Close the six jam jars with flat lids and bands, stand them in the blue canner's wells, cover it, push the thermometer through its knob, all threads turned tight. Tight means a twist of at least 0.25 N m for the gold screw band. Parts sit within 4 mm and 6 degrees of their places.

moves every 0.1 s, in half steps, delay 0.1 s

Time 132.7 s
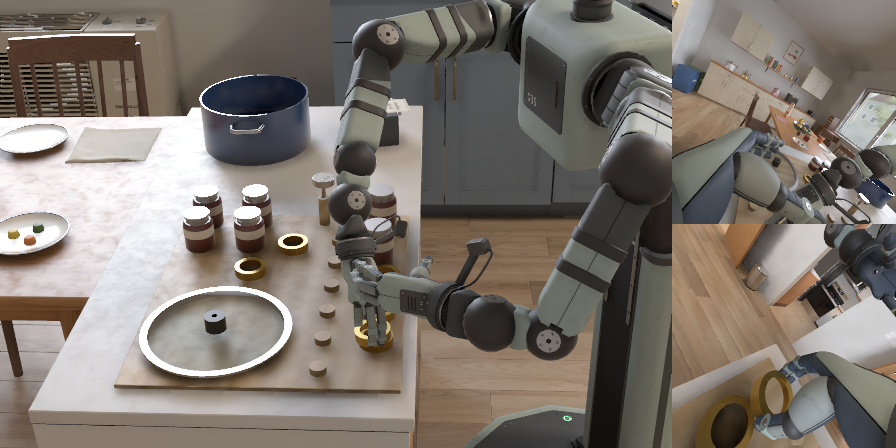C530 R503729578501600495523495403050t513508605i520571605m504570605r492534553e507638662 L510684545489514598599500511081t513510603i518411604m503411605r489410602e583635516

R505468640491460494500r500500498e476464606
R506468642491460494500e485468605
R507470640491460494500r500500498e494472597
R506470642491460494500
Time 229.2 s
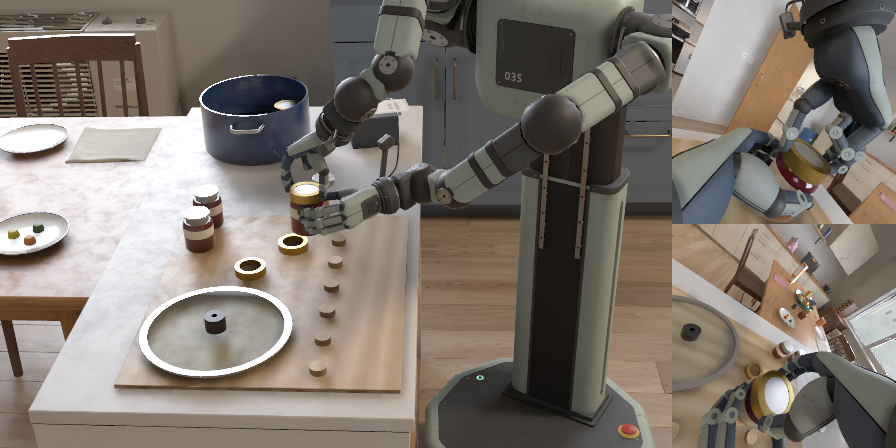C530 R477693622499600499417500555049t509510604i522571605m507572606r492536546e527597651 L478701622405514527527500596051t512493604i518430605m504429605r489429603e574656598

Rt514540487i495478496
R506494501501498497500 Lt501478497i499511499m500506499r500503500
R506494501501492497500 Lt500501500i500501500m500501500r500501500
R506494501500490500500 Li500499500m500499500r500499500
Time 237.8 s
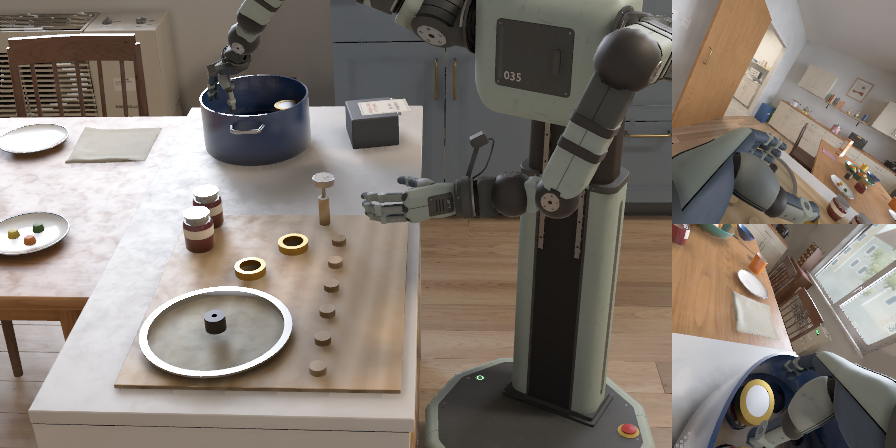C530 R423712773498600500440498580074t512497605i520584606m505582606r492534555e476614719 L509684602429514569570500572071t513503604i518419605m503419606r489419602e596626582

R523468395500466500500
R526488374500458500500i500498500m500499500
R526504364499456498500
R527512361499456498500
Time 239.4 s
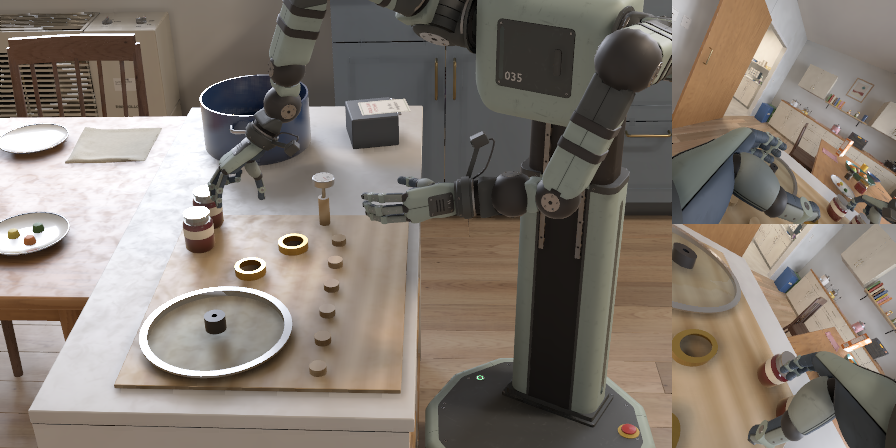C530 R443723662499600500406499466070t513498604i520581606m505581605r492534555e487608672 L509684602429514569570500572071t513503604i518419605m503419606r489419602e596626583

R523548385499462498500
R521548403500468500500
R516540433500478500500
R511526465500488500500
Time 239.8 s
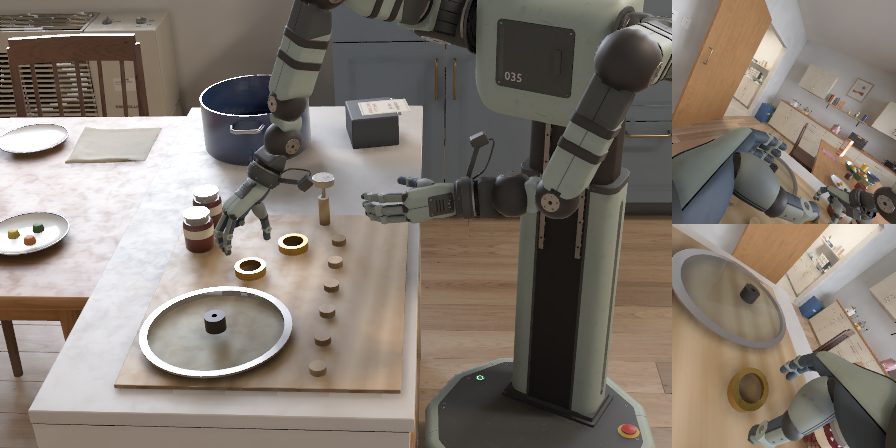C530 R447733641500600500416500446070t513498604i520581606m505581605r492534555e488618662 L509684601429514569570500572071t513503604i518419605m503419606r489419602e596626583

R504512488
hold
hold
hold
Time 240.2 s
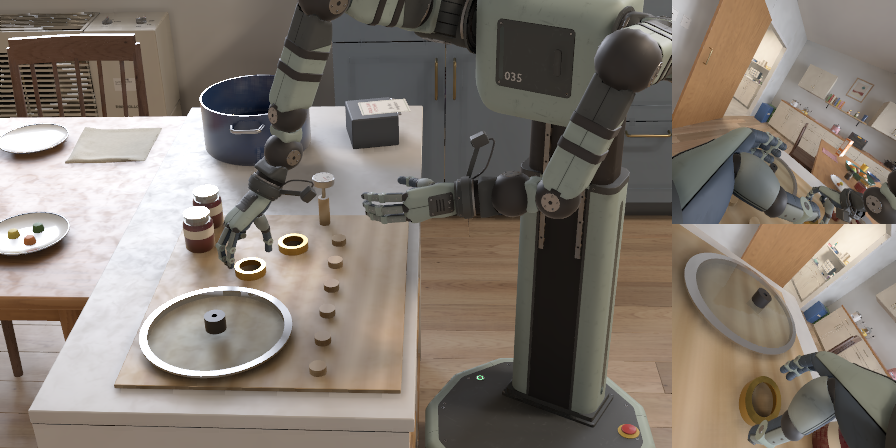C530 R447735640500600500417500444070t513498604i520581606m505581605r492534555e488620661 L509684602429514569570500572071t513503604i518419605m503419606r489419602e596626583

hold
hold
hold
R501498502
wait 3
R503514501t500504500i500498500m500497500
R503530501t500506500i500496500m500495500
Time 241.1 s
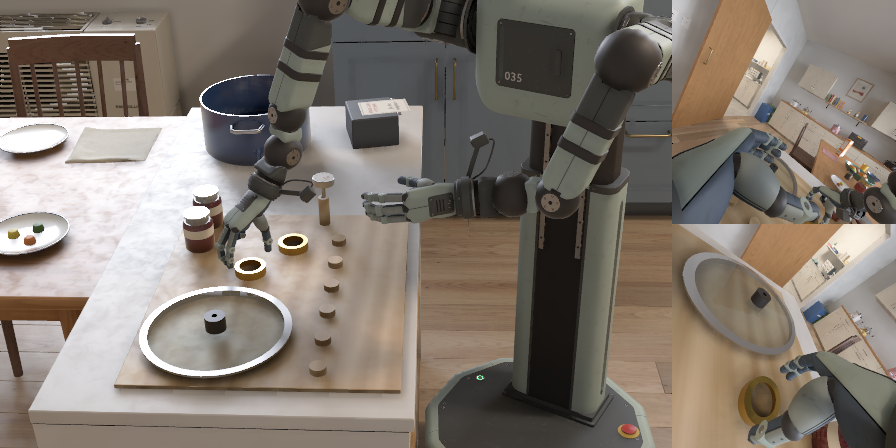C530 R447736640500600500417500444069t513499604i520580606m505580605r492534555e487621661 L510684602429514569570500572071t513503604i518419605m503419606r489419602e596626583

R503530501m500495500
R501520502t500506500i500497500m500495500
Rt500506500i500496500m500495500
Rm500495500
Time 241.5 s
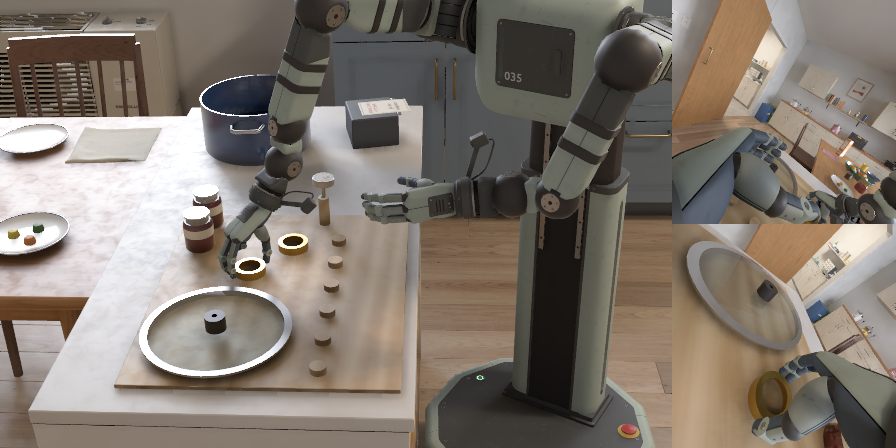C530 R447741640500600500417500444056t513506604i520576606m505574605r492534555e486626660 L509684602429514569570500572071t513503604i518419605m503419606r489419602e596626583

Rt500505500i500497500m500495500
R503498501t500499500i500497500m500501500
Ri500496500m500501500
Rt500508500i500498500m500496499
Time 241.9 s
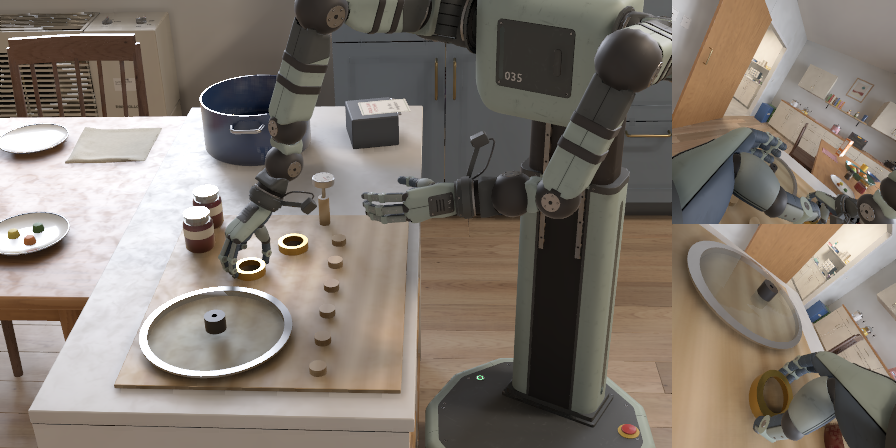C530 R447741640500600500417500444055t513505604i520573606m505573605r492534555e486626660 L510684602429514569570500572071t513503604i518419605m503419606r489419602e596626583

R503490501t501525497i499491500m500488498r500500498
R501478502498498501500t503539491i498484499m500482496
R494460509499490503500t503540488i498481498m500480495r500500497
R484446523498478504500t503540488i498479497m500478495
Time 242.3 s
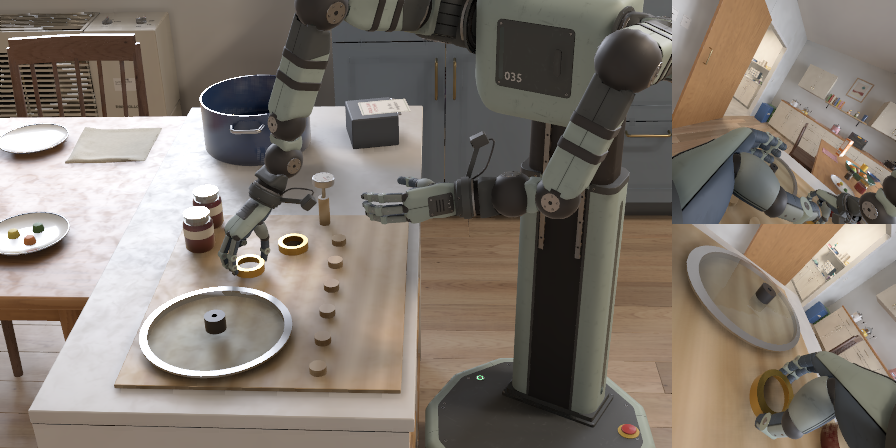C530 R446737640499600500419499442050t513510605i520573606m505572605r492534553e486622662 L509684601429514569570500572071t513503604i518419605m503419606r489419602e596626583

R463432543493458507500i498478497r500500498
R445424562489438509500r500500498
R428426573485422510500t504540487i498479497r500500498
R422432579482414509500
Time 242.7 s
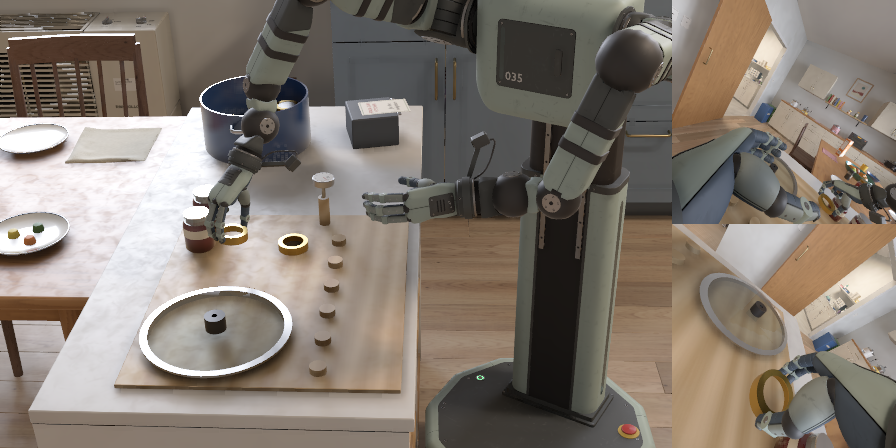C530 R435722650495600491448490415050t512510605i521572606m505572605r492534550e478618679 L510684602429514569570500572071t513503604i518419605m503419606r489419602e596626583

R433452574483420506500r500500498e442558635
R451474560485436503500e455574634
R458484549487446501500e469592625
R471492536491460501500r500501499e481596588
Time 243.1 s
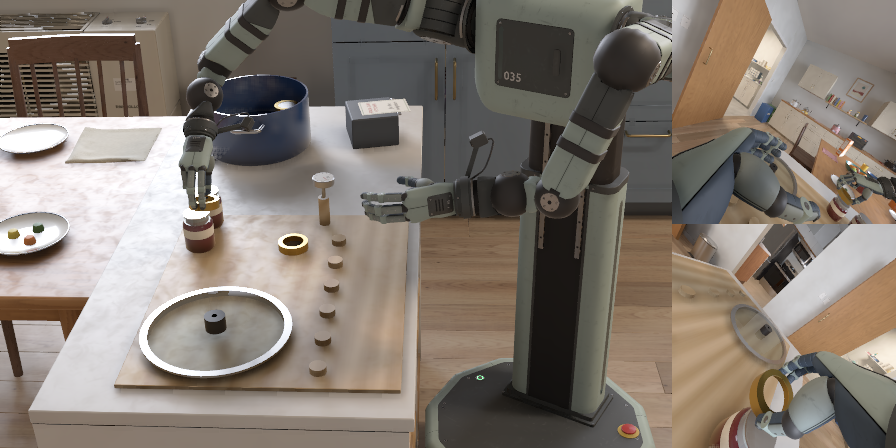C530 R424716662499598479491479403050t513510605i521572606m505572605r492534549e470627700 L509684602429514569570500572071t513503604i518419605m503419606r489419602e596626583

R477498531494476502500e495582558 L504498500
R489500519498488501500e499552532
hold
Ri497479497r500501499
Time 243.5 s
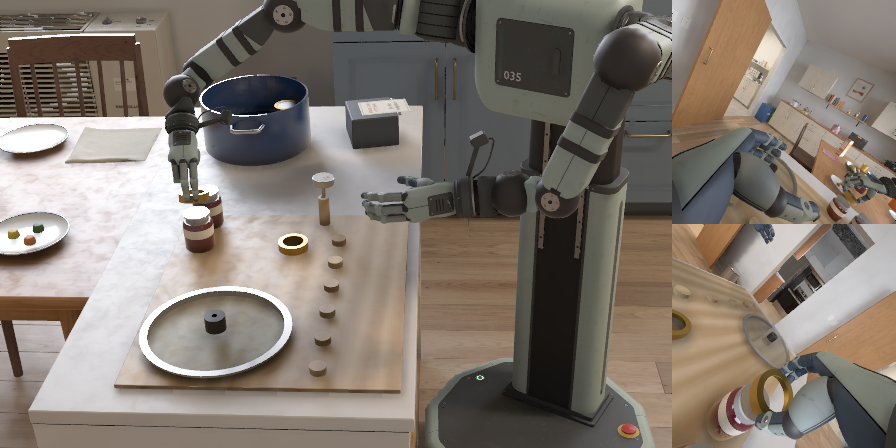C530 R419715667502597476508476403050t513510605i521572606m505572605r492535548e468643714 L509684602429514569570500572071t513503604i518419605m503419606r489419602e596626582

R506496498
hold
hold
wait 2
R506496498
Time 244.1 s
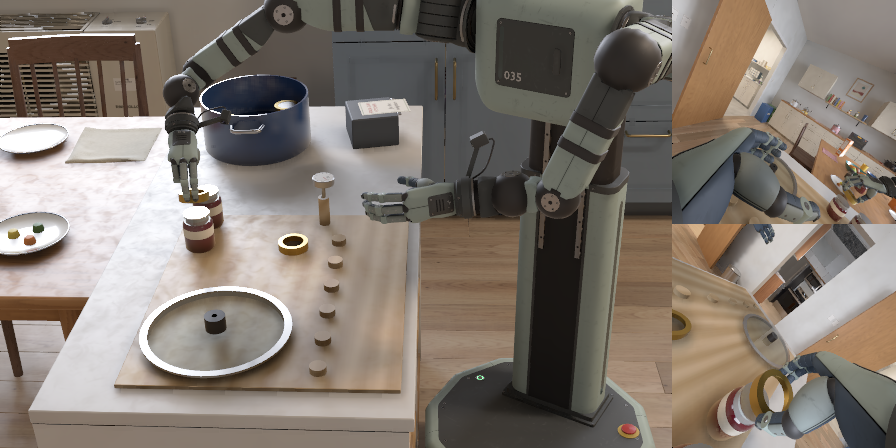C530 R419715667502597476507476403050t513510605i521573606m505572605r492536547e468643714 L509684602429514569570500572071t513503604i518419605m503419606r489419602e596626582

R508496497
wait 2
R506498501
hold
R506506501
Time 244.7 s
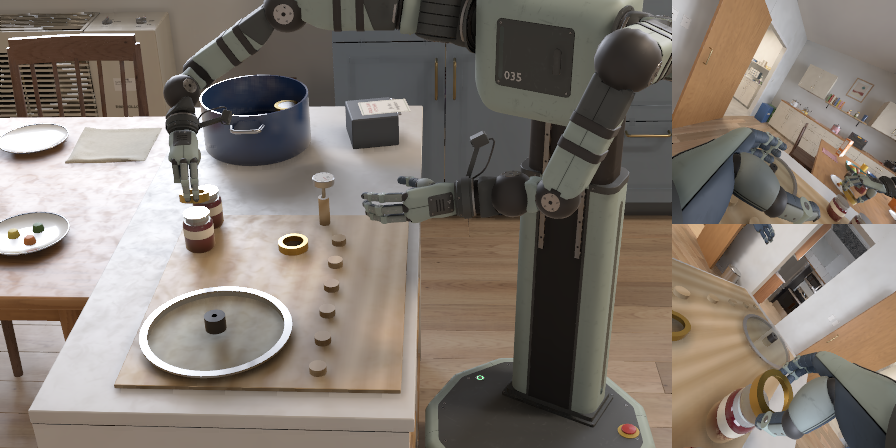C530 R420715667502597476507476403050t513510605i521573606m505572605r492536547e468642713 L509684602429514569570500572071t513503604i518419605m503419606r489419602e596626582

R503524501502500499500
R501532502
R502524503
R504510500
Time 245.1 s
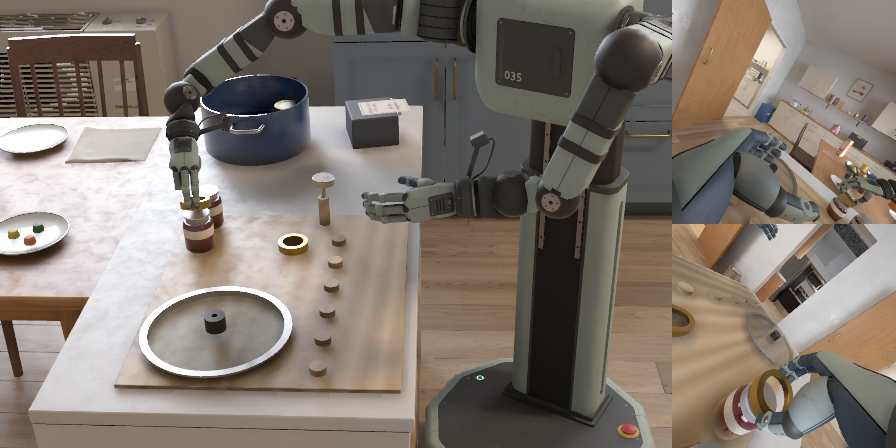C530 R419720667503597477507477403050t513510605i521573606m505572605r492536547e468648714 L509684602429514569570500572071t513503604i518419605m503419606r489419602e596626582

R507500493
R507498486506500501500
R507500486517500501500
R505502490530500502500
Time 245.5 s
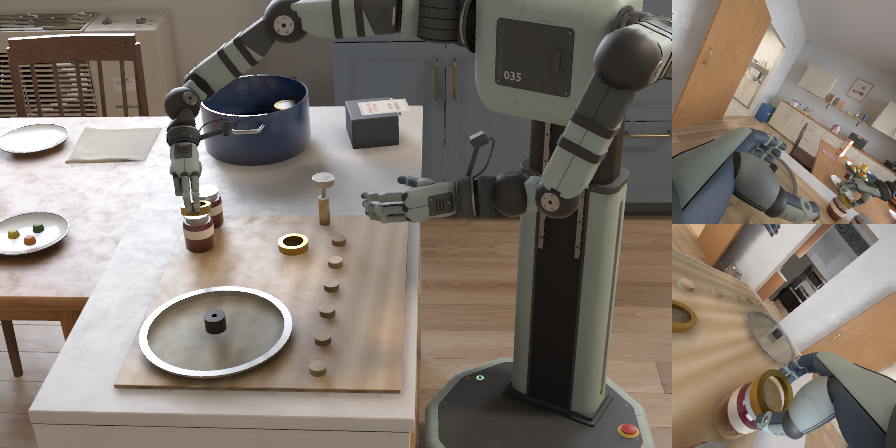C530 R419722666502598478507478403050t513510605i521572606m505572605r492536547e468647712 L509684602429514569570500572071t513503604i518419605m503419606r489419602e596626582

R505502492533500503500
R502502496528500503500
R504502502
R503500505
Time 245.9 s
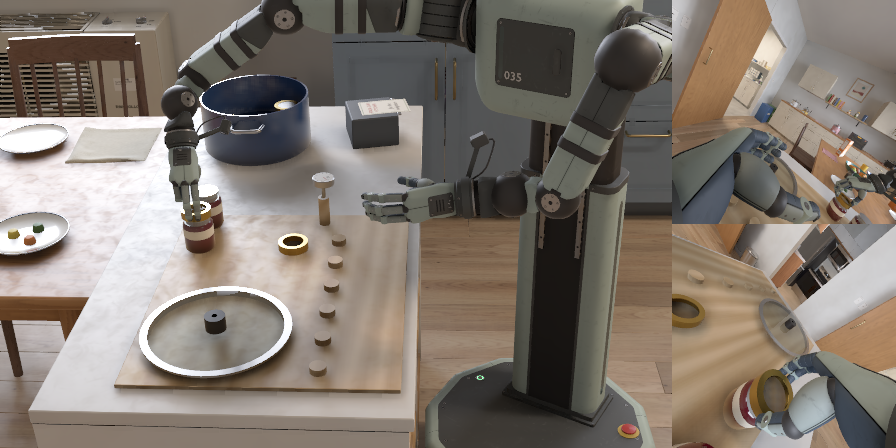C530 R420723664501600501507500400050t513510605i521572606m505572605r492536547e468638701 L510684601429514569570500572071t513503604i518419605m503419606r489419602e596626582

R503500505
hold
hold
hold
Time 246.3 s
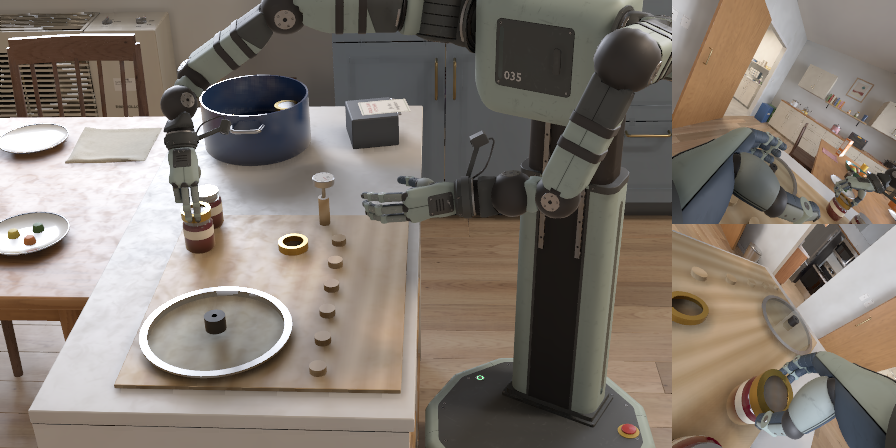C530 R419724665501600501507500400050t513510605i521573606m505572605r492536547e468639701 L509684602429514569570500572071t513503604i518419605m503419606r489419602e596626583

R504502500
R504508500500502500500
R504508502500520500500
R504506502500546500500
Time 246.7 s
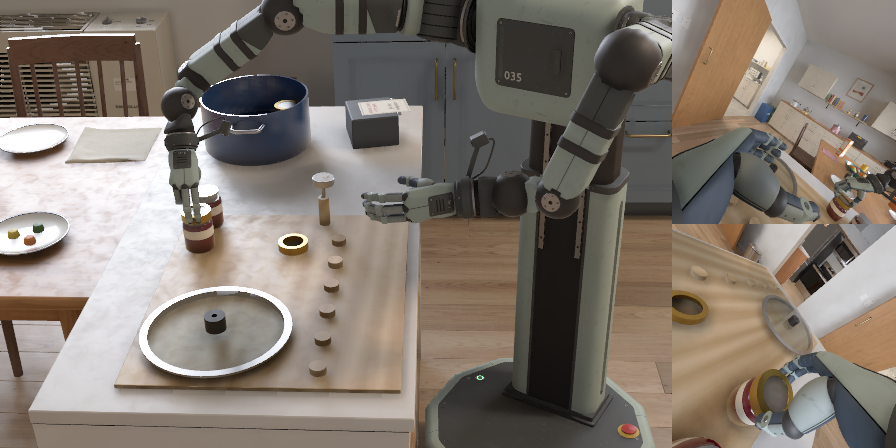C530 R420724665501600500506500400050t513510605i521572605m505571605r492536547e468638701 L510684602429514569570500572071t513503604i518419605m503419606r489419602e596626582

R502506503500576500500
R502506506500598500500
R502506506503610501500
R503506508503612501500 L501498502
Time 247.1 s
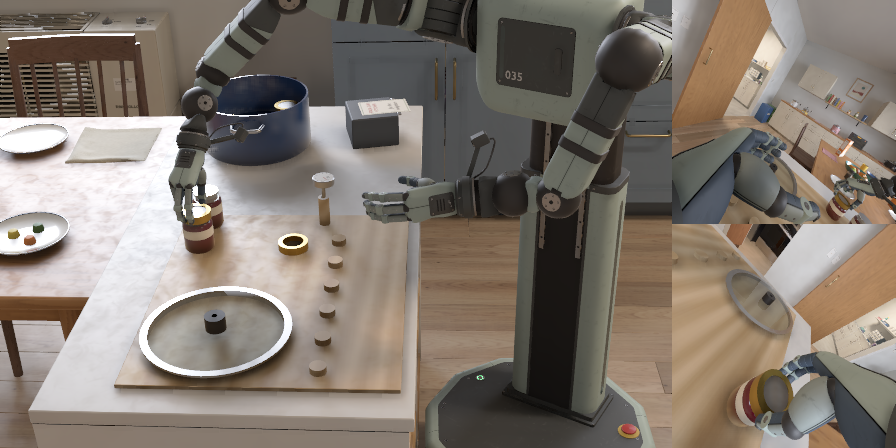C530 R420725665502600499451500413050t513509605i521572605m505571605r492536547e472622694 L510684602429514569570500572071t513503604i518419605m503419606r489419602e596626583

R504504507501594502500
R504502507501568502500
R503492508500538500500
R503478505
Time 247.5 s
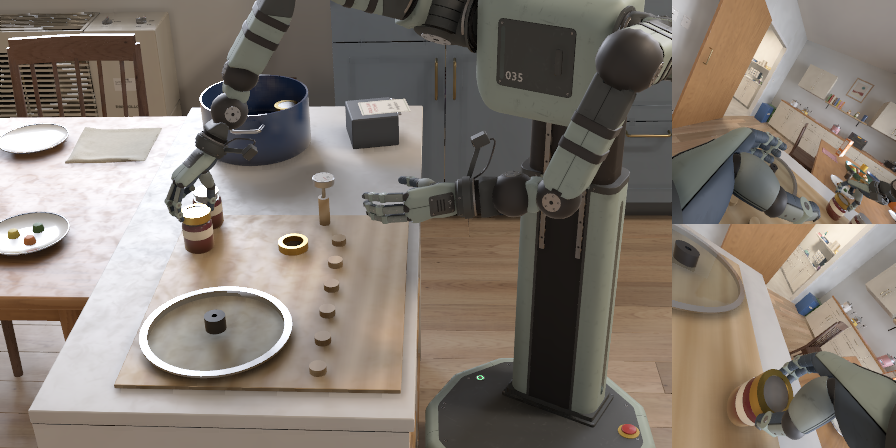C530 R420725665501600499410500456050t513509605i521572605m505571605r492536547e476616688 L510684602429514569570500572071t513503604i518419605m503419606r489419602e596626583

R511454495500494500500t505540487i497479497
R525434484501478502500
R551430465501452502500
R572440446500426500500
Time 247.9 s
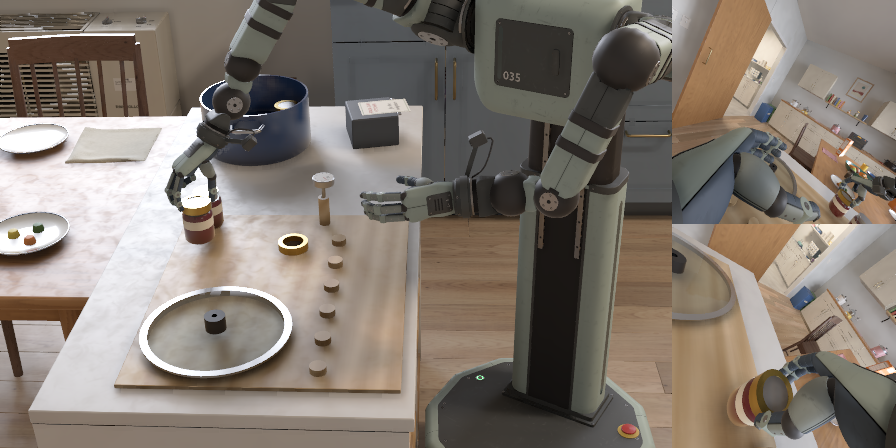C530 R422717664501600499412501452050t514509605i520572605m505571605r492536547e479609689 L509684602429514569570500572071t513503604i518419605m503419606r489419602e596626583

R587450432502404499500
R595458427502394499500
R600458423500392500500
R602458422500390500500t501540487
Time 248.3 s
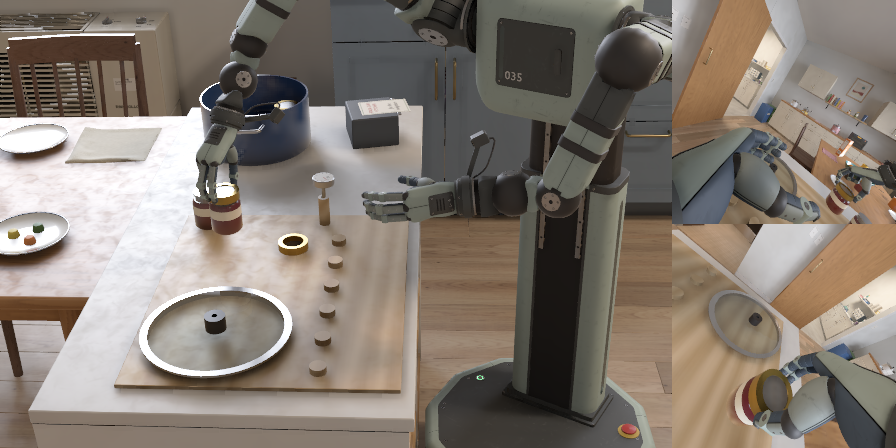C530 R441706649501600501467501406050t515509605i520572605m505571605r492536547e485602688 L509684602429514569570500572071t513503604i518419605m503419606r489419602e596626583

R604458421499388498500
R604458421501388497500 L503500501500502500500
R599460424502390499500 L489506502500506500500
R596462428500390500500 L473514506500510500500
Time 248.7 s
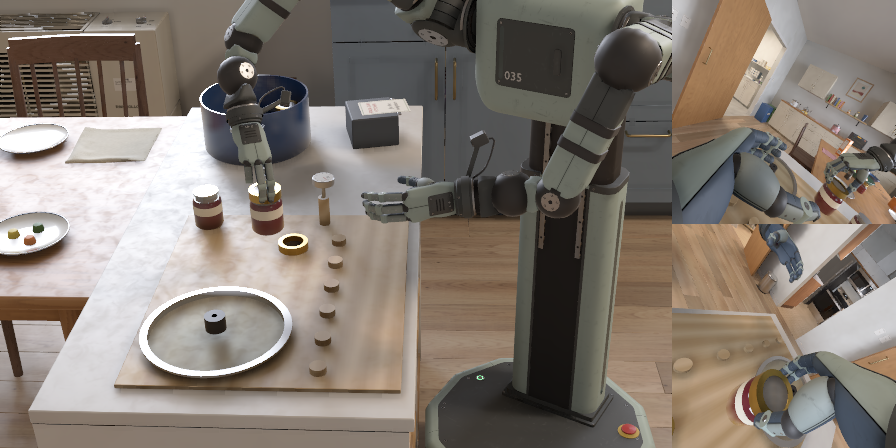C530 R462697633500600501545501410050t514509605i520572605m505571605r492536547e488602678 L509684602430514570570500571071t513503604i518419605m503419606r489419602e595626583

R579470442499392498500 L447530513500520500500
R558478460502392499500 L423544517498530501500
R530488480502398499500 L411548521500532500500
R515494493502402499500 L410546527500530500500e451612531
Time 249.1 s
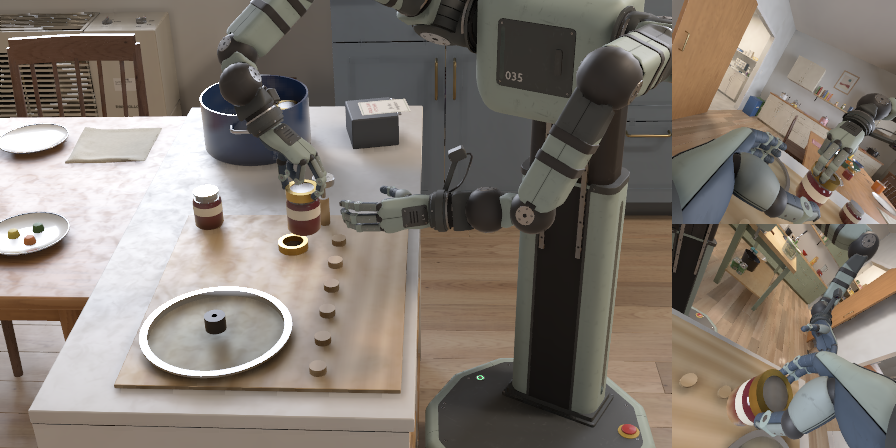C530 R476692622499600502595501469050t514509605i520572605m505571605r492536547e487612668 L496692605443514581581500558071t513503604i518419605m503419606r489419602e585641586

R504498502500402500500t501540487m501480495 L425540534500524500500e461610535
R503498505500398500500e485572476 L440532543500516500500e465590542
R505496504501396502500 L454520551498510501500e471560543
R509496503503400501500e528518455 L468510554
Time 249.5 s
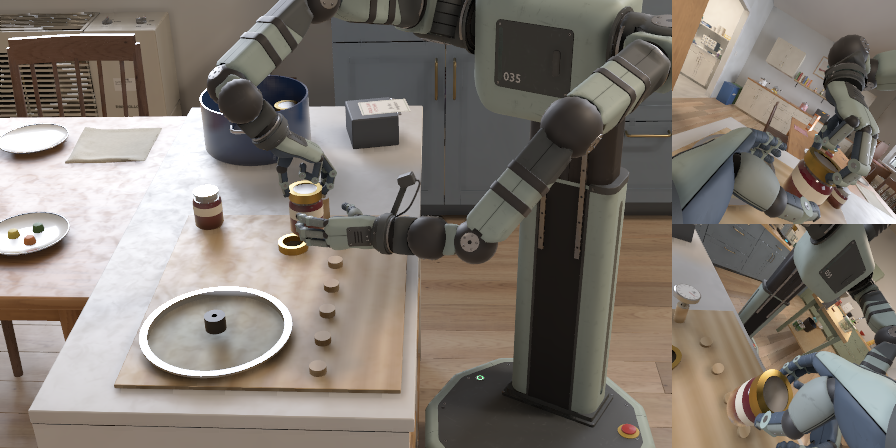C530 R476692621499600500591501541050t512509605i520572605m505571605r492536547e485625662 L481700613456513589590500544071t513503604i518419605m503419606r489419602e578658594

R509498503503418501500e538498456 L482506545
R507494503500444500500e533492467 L490502533500498500500
R504494502500468500500 L496500519
hold
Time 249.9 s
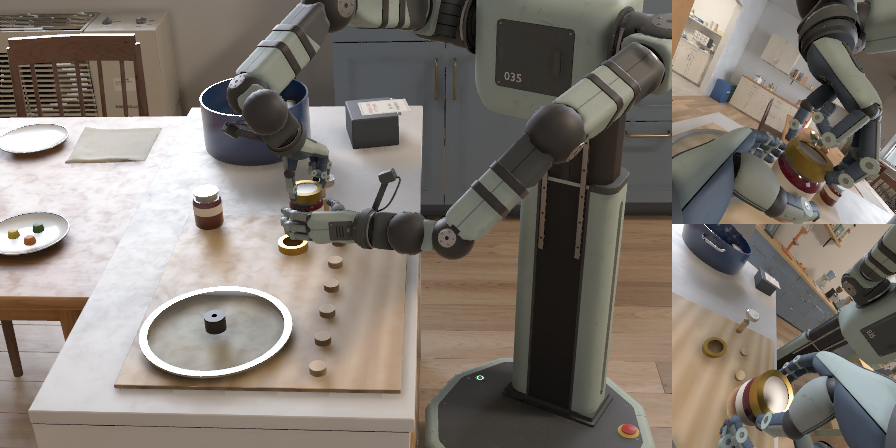C530 R476692621499600500558501581050t512509605i520572605m505571605r492536547e491623656 L477702621457514589590500543071t513503604i518419605m503419606r489419602e575659598

L502498503
R504498502501500502500
hold
hold
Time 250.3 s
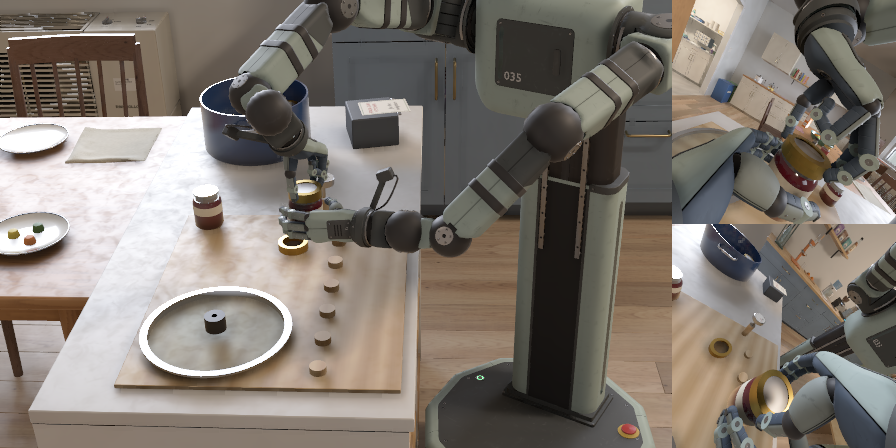C530 R476692621499600501556500583050t512509605i520572605m505571605r492536547e491623656 L476702622457514589590500544071t513503604i518419605m503419606r489419602e575659598

hold
hold
R504498507
hold
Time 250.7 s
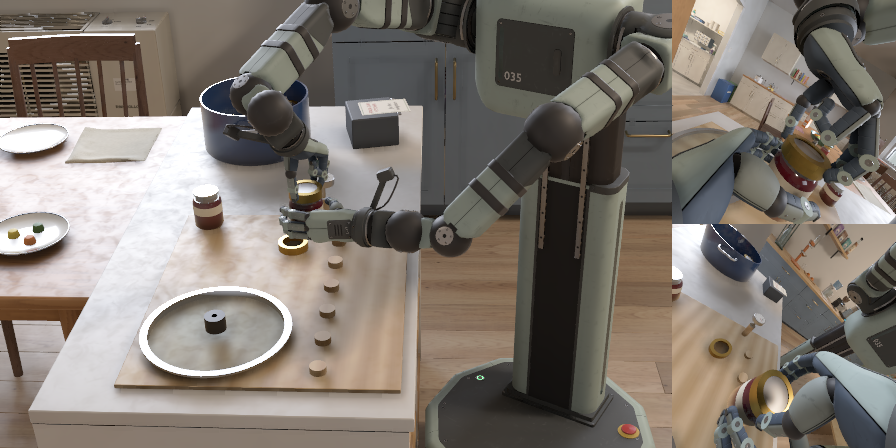C530 R476692621498600501556500583050t512509605i520572605m505571605r492536547e491623656 L476702621457514589590500544071t513503604i518419605m503419606r489419602e575659598

hold
R504498502
hold
Lt500497500i500502500m500501500r500502500
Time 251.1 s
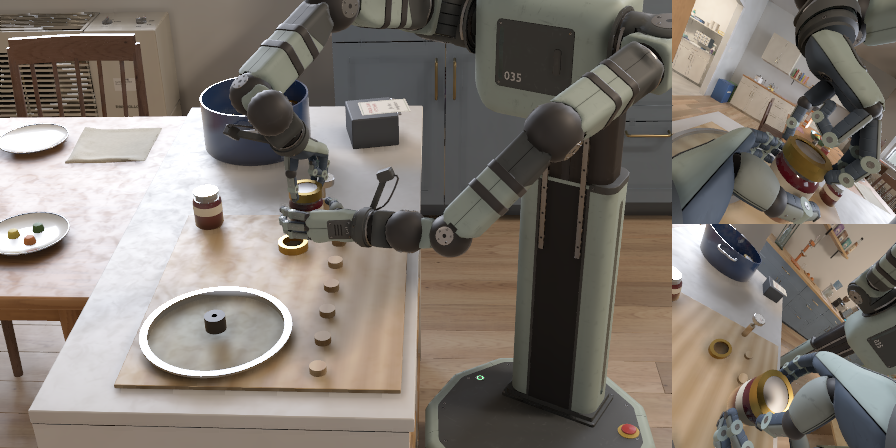C530 R476692622498600501556500583050t512509605i520572605m505571605r492536547e491623656 L476702621457514589590500544071t513503604i518419605m503419606r489419602e575659598

Rt505540486 Lt500494500i500505500m500504500r500505500
Lt500494500r500505500
Lt500494500i500505500m500504500r500505500
Lt500494500i500505500m500505500r500505500
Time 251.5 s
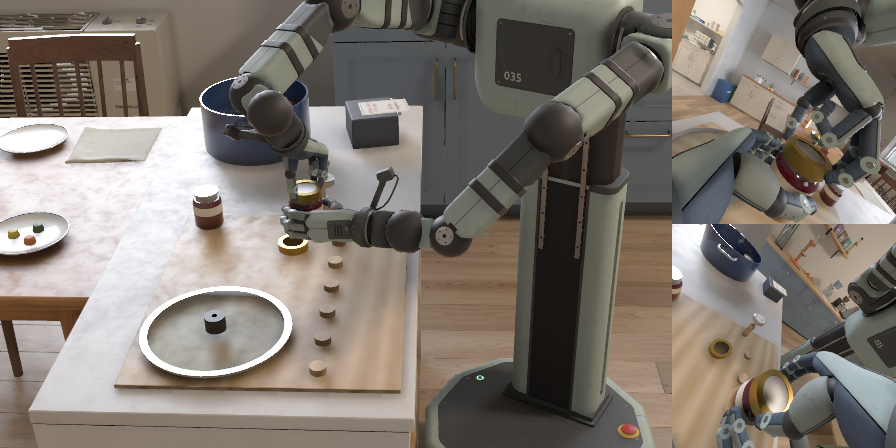C530 R476692622498600501556500583050t513509604i520572605m505571605r492536547e491623656 L476702621457514589590500544061t513496604i517424605m503423606r489424602e575659598

Lt500494500i500505500r500505500
Lt500499500i500505500m500505500r500505500
Li501500500m500505500r500505500
Lm500505500r500499500
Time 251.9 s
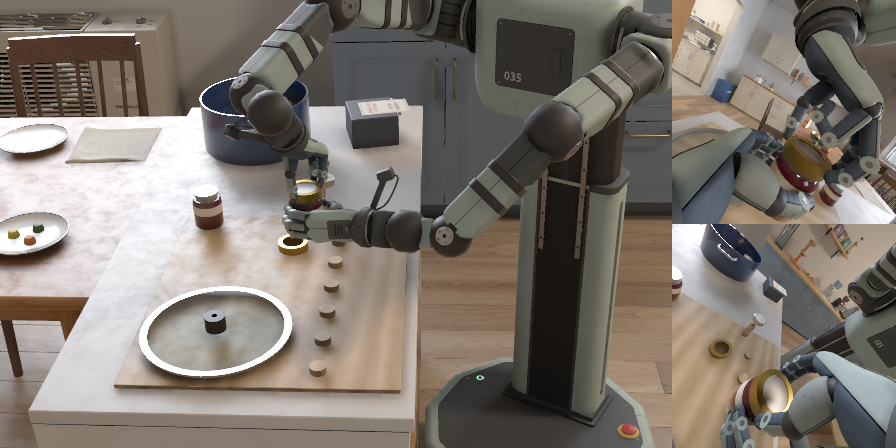C530 R476692622498600501556500583050t514509604i520572605m505571605r492536547e491623656 L476702621457514589590500544055t513495604i518428605m503428606r489429602e575659598

Lt500497500i500501500m500500499r501500500
Lt501480499i499510500m500503499r500502500
Lt502465494i499519498m500508498r500504500
R504496502498504501500 Lt503458489i499523496m500512498r500506500
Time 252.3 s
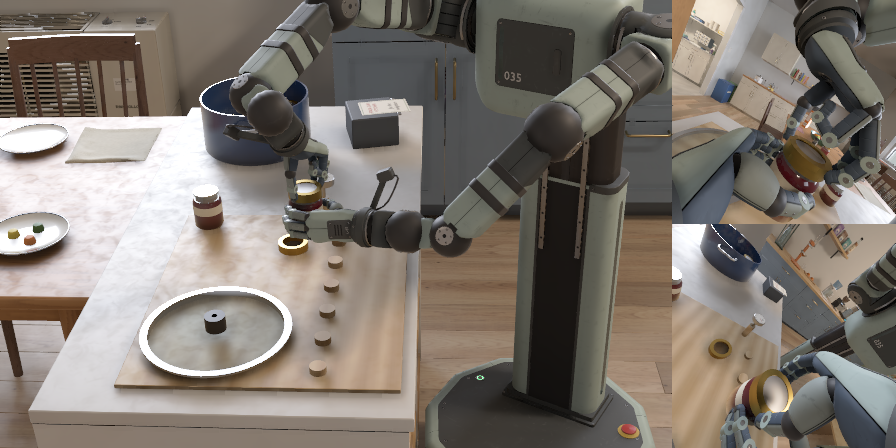C530 R476692622498600501556500583050t514509604i520572605m505571605r492536547e491623656 L476702622457514589590500544052t513493605i518429605m503428605r489428602e575659598

R504496502498522501500 L504498502500496500500t503460489
R504496502500546500500 L506498501500492500500t503460488i499524496m500514498r500507499
R504496502500574500500 L506498501500486500500
R504496502498594501500 L506498501500482500500
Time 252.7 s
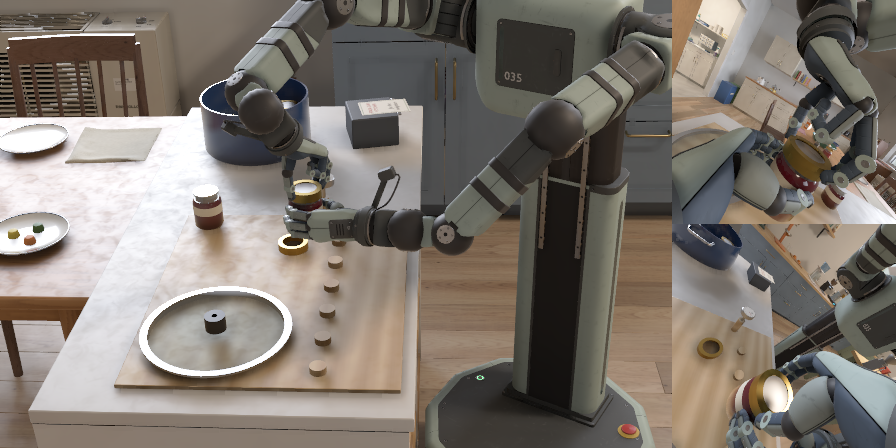C530 R476692622499600501579500561050t514509604i520572605m506571605r492536547e488622660 L476702622452514587588500548051t513493605i517430605m503429605r489429602e575656597

R502496503498602501500 L504498502500480500500m501512498
R502496503497604499500 L507498503500480500500
R504496502497604499500 L506498501500480500500
R504496502500606500500 L506496501500480500500
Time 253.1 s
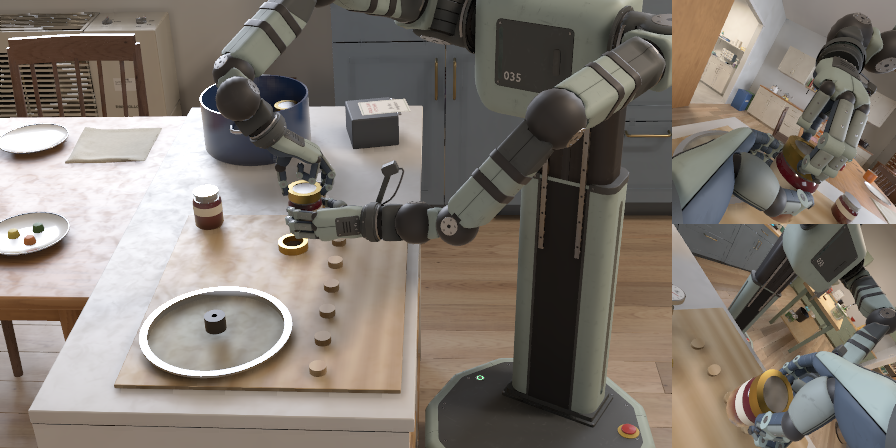C530 R476692622499600501600501501050t513509604i520572605m506571605r492536547e485616667 L476702622442514580581500559051t513493605i517430605m503429605r489430602e575653596

R505494504500606500500e513438549 L506496501500480500500
R505494504498606501500 L507498503500482500500
R504496507498604501500 L505498504500482500500
R503496505500604500500 L504498502500480500500
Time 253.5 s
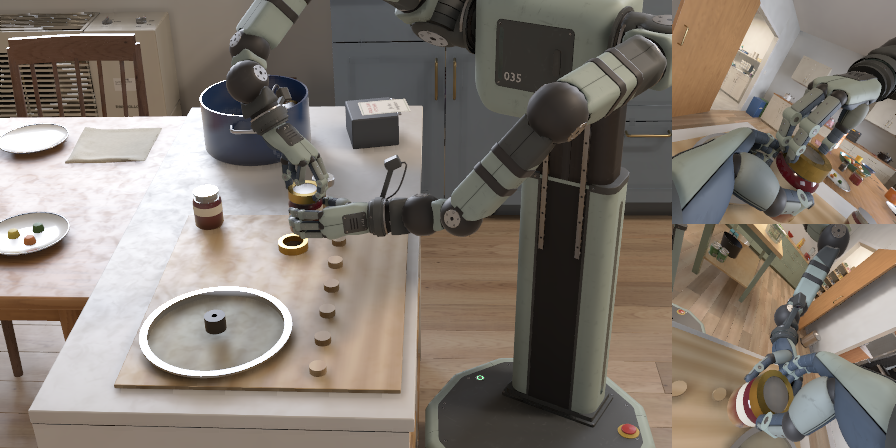C530 R476692622500600501566501425050t512509604i520572605m506571605r492536547e490599679 L477702622430514570571501570051t513493605i517430605m504429605r489430602e575650595

R505496504499606498500 L504498502501480502500
R505496504498606501500 L506498501500480500500
R506496506498604501500 L506498501500482500500
R508496505500604500500 L506498501500482500500
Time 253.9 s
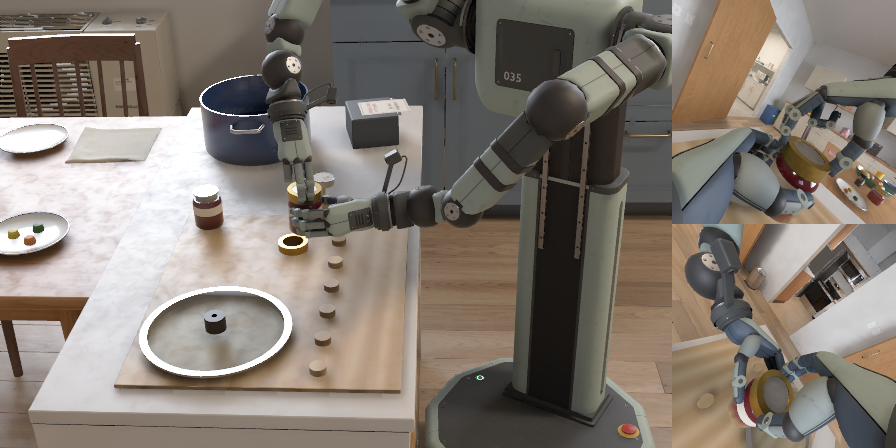C530 R476692623501600500496500400050t512510604i520572605m506572605r492536547e499590683 L477701622421514560560501580051t513493605i517430605m504429605r489430602e575649596

R508496505500604500500 L506500501500480500500
R507496503500604500500 L504498500500480500500
R508496502500602500500t506539487m499478494 L503498501500480500500
R508496502500602500500 L503500501501480502500
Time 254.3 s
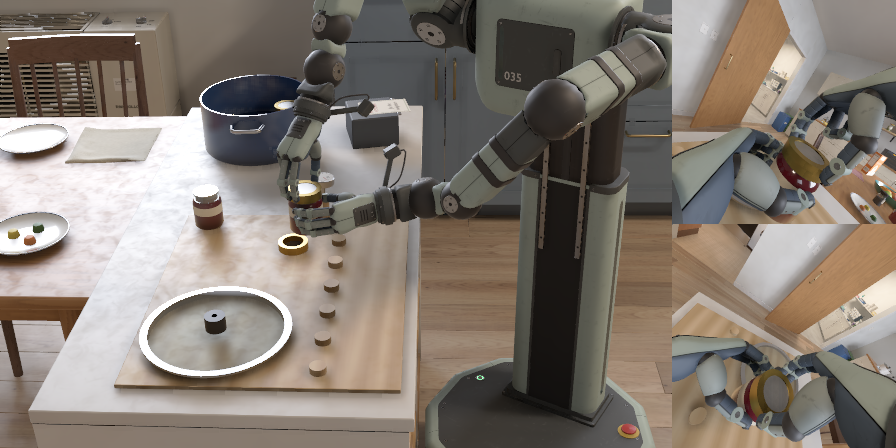C530 R476693623502600499429501429050t512510604i521573605m505572605r492536547e516585672 L477701622414514548549500587051t514493605i517430605m504430605r489431602e574650597

R508496502500602500500 L503500501501482502500
R506496501500604500500e557526437 L501500502500480500500
R506496501500606500500e524530449 L502500503500480500500
R506496501500604500500e500536455 L502500503500480500500t501458488i500522496m500511498
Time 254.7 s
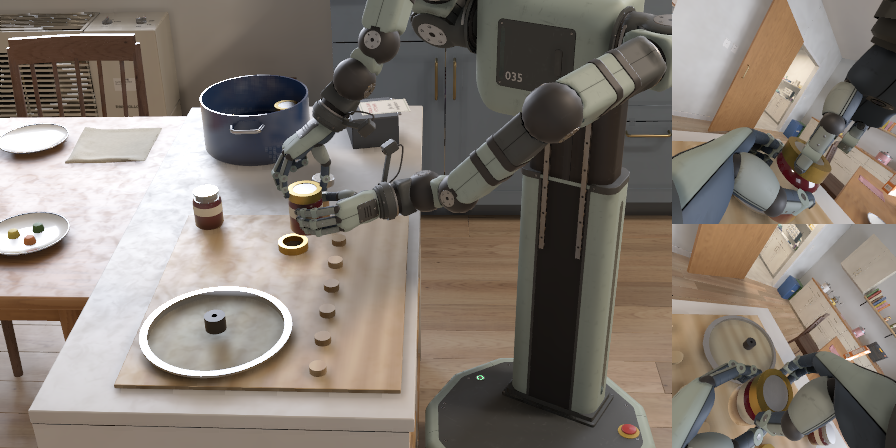C530 R476693623501600498400501495050t515510604i520573605m504571605r492536547e528589659 L477701622408514536536500593051t514493605i517430605m504430605r489431602e573652598

R507496503500588500500e484536465 L500502504500484500500
R507496503502568499500t501539487 L499502503500488500500
R506496501502546499500 L501500502500492500500
R506494501500532500500 L501500502500494500500
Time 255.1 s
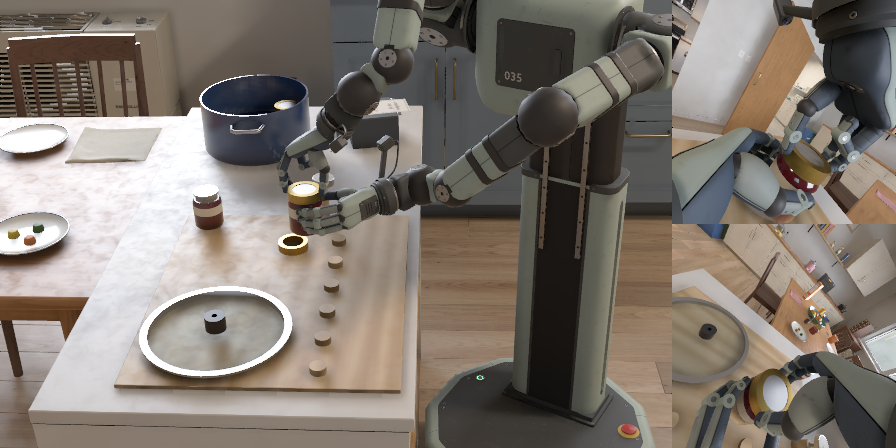C530 R477693623500600499411500545050t512510604i521573605m505572605r492536547e525595654 L477701622405514528528500596051t512493605i518430606m503430605r489430602e572653599

R507494503500522500500
R507494503500514500500 L500500500500496500500
R504494502500510500500
R504496502501506497500t509538488i496478497
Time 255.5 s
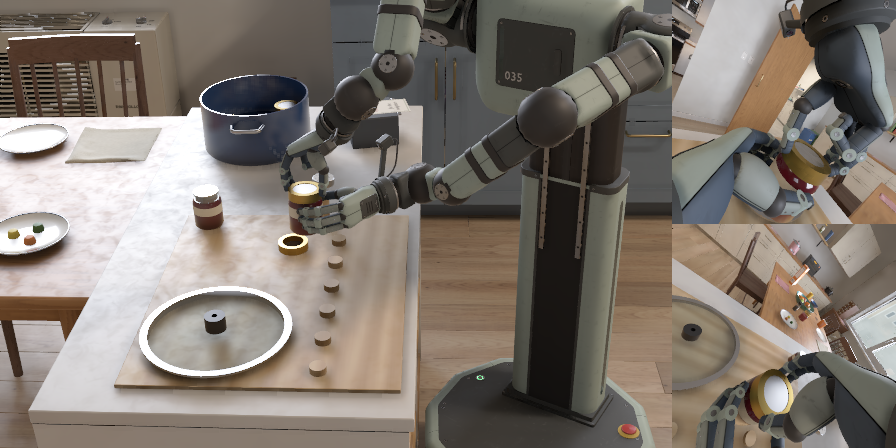C530 R477693623499600498416500554049t509511604i521573605m506572605r492536547e525596652 L477701622405514526527501596051t512493605i518430606m504429606r489430602e572654600

R504496502501504497500
hold
hold
R507494503500502500500 L500500500501496502500
R506494501500504500500t510538487 L500502500501494502500
